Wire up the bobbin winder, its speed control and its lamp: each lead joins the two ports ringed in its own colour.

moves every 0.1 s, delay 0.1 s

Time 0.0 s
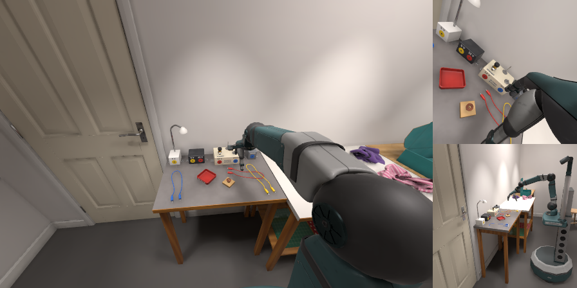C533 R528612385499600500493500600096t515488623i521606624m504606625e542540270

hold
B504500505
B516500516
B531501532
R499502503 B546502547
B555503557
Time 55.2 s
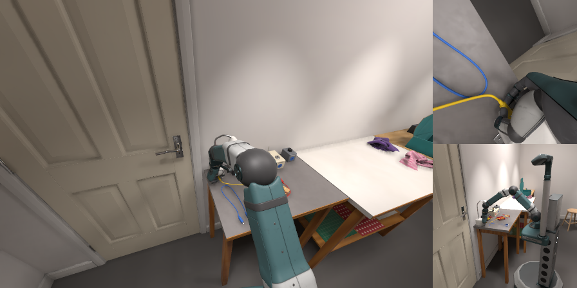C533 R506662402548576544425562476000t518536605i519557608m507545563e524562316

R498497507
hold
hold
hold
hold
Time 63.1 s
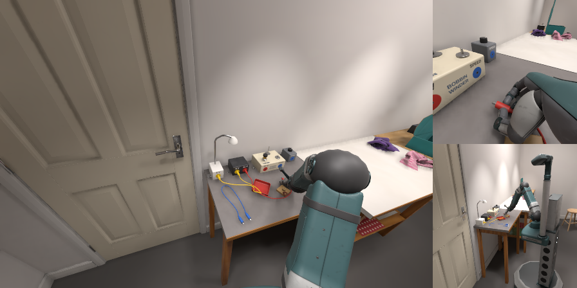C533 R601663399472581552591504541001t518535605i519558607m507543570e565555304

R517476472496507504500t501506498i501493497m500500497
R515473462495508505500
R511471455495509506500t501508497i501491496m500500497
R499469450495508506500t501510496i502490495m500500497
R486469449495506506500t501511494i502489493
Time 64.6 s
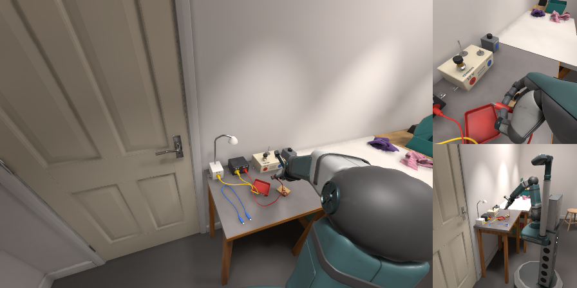C533 R575640385456581538588530537001t517535606i520557608m507545563e550542281

R514537549502503502500
R515537544502503502500
R512534537502503501500
R508530531503502501500
R503525524t504515492
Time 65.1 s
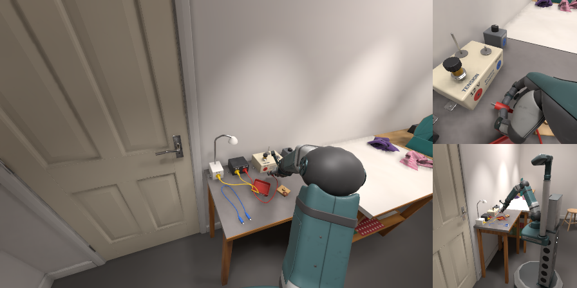C533 R580658406455579542589532533001t517535606i520557608m507545563e557554305

R501520518501499500500
R500511510t503513493i501487491
Rt503509496i501490494m500501499
R500500500t502506497i500493495
Ri499492495
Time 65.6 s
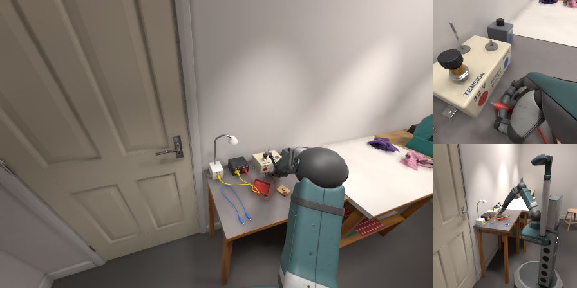C533 R580663411455579542588532534001t518535606i520557608m507545562e559558311

Ri500493495
hold
hold
R501499500
hold
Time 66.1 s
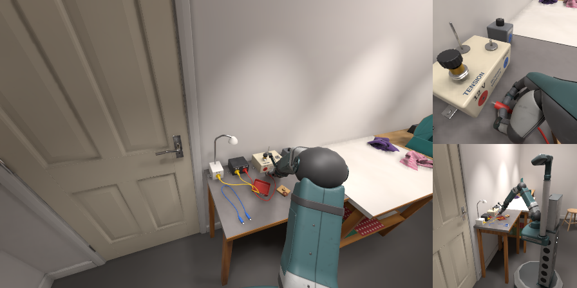C533 R581663410455579542588532534002t518535606i519557608m507546562e559558310

hold
hold
R499500506498500501500
R497500511496500502500
R497501512496500502500
R498501508
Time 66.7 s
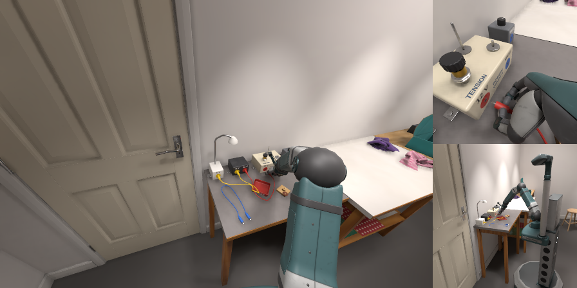C533 R580663413454579540588535533002t518535606i519557608m507546562e559560313

R499500505
R499500505
R499500503500500500500
Rt502507497
Rt503509496i501491494
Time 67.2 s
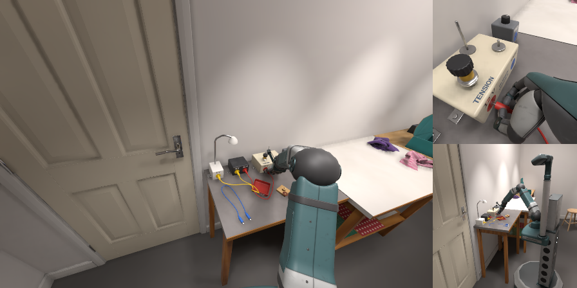C533 R579663415453579539587536533002t518534606i519557608m507546562e559561314

Rt502511496i501490494
Rt503514493i502487491m500499501
R499500502t504521488i505481487
R498500502t504522486i505480485
R498500504500500500500t504523486i505479485
